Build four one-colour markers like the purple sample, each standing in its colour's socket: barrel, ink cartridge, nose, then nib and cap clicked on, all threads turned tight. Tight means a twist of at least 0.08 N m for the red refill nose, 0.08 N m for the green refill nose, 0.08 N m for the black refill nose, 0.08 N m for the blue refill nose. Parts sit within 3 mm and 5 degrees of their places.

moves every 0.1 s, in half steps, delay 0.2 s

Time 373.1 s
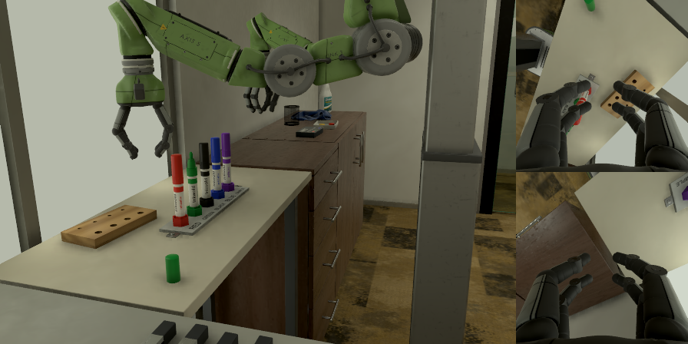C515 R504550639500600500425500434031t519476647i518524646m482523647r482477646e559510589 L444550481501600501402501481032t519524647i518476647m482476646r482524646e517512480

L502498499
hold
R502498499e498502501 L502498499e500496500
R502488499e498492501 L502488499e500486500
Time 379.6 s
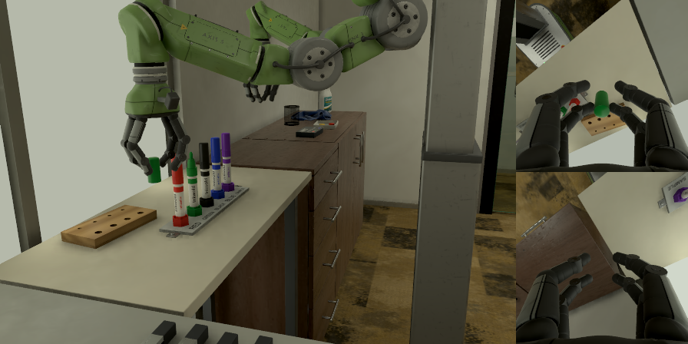C515 R504541639500600500425500434031t519476647i518524646m482523647r482477646e559501589 L452552467500600499417500444035t519526647i518475647m482482644r482518644e526509477

L542478622503526501500
L547478618503528501500
L544482613502530499500
L529494595502526499500
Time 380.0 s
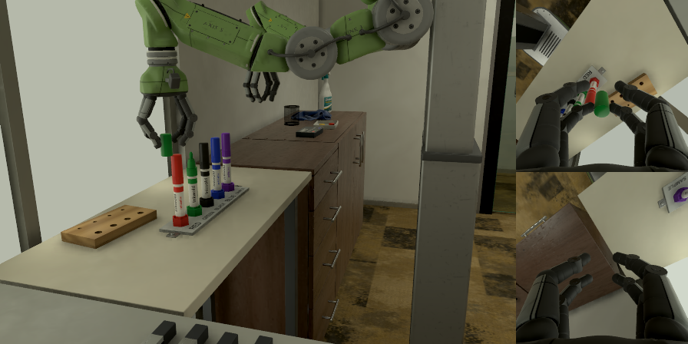C515 R504541639500600500425500434031t519476647i518524646m482523647r482477646e559501589 L455546494500600499408499461035t519526647i518475647m482482644r482518644e529504482

L512508574503520498500
L501520544
L500528516502504499500
L503520501
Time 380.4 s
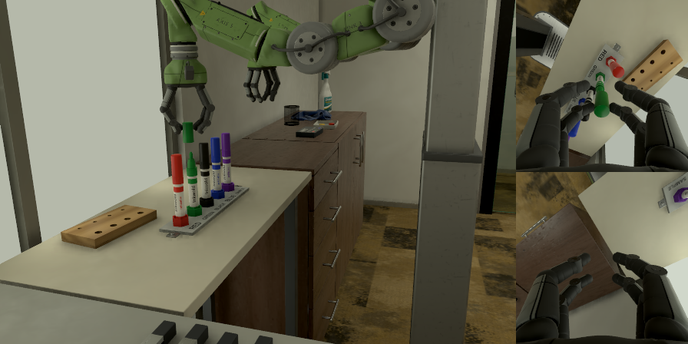C515 R504541639500600500425500434031t519476647i518524646m482523647r482477646e559501589 L461544516500600499402500479035t519526647i518475647m482482644r482518644e529503486

L502510496
L502504496
hold
L502500499
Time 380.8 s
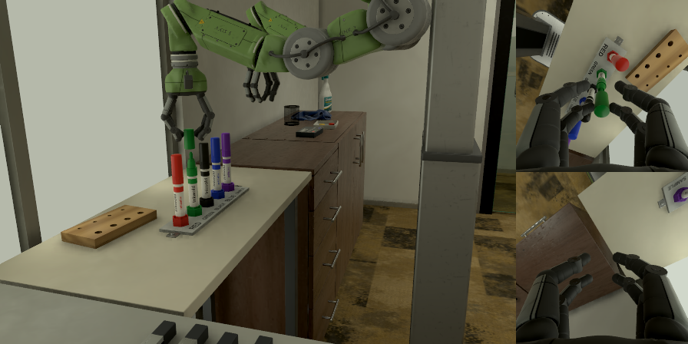C515 R504541639500600500425500434031t519476647i518524646m482523647r482477646e559501589 L461549518500600500402500481035t519526647i518475647m482482644r482518644e529505487

hold
hold
hold
hold
